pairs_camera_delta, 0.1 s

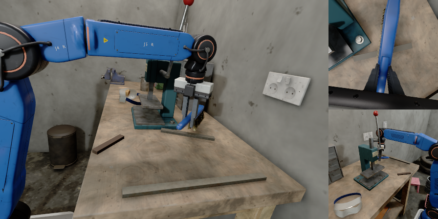R 93 51 652, -7 91 41, 88 25 -40, 22. Camera 321, 13 -94 -32

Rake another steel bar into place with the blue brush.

position x=+8 y=-2 z=+29 rotation rx=+2.2 ry=-13.5 rz=-4.8 grip=-22
